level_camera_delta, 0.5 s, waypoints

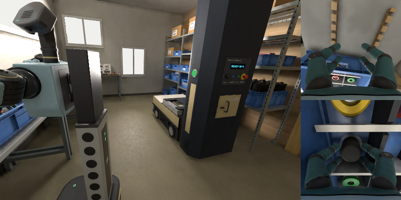R -824 360 673, 0 100 0, -95 0 -32, 49, tips 18 -32 130, 19 32 131, -19 31 130, -19 -32 130. L -853 229 207, 0 100 0, -87 0 -49, 47, tips 19 32 131, 19 -32 131, -19 -31 131, -19 32 130. Base. Camera 1220, 1 30 95, 100 -3 0

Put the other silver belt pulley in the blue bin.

R500483502500500500501t500499501i500500500m500501501r500499501 L500500500 B500500500
